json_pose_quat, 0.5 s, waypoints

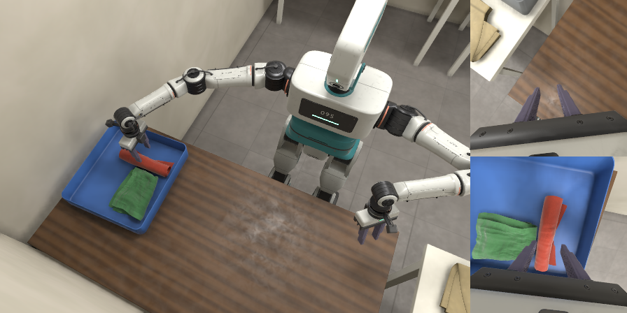R 462 -660 105, 0 0 -100, -100 -6 0, 64. L 425 297 175, 18 18 -97, 69 -72 0, 45. Base. Camera 917 47 1371, -42 -23 -87, -45 89 -2
{"right": {"position": [0.462, -0.660, 0.105], "rotation": [0.000, 0.729, -0.684, 0.000], "gripper": 0.064}, "left": {"position": [0.425, 0.297, 0.175], "rotation": [0.050, -0.920, -0.370, -0.121], "gripper": 0.045}, "base": [0.000, 0.000, 0.000]}

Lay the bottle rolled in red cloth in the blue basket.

{"right": {"position": [0.462, -0.660, 0.173], "rotation": [-0.001, 0.729, -0.684, -0.004], "gripper": 0.100}}
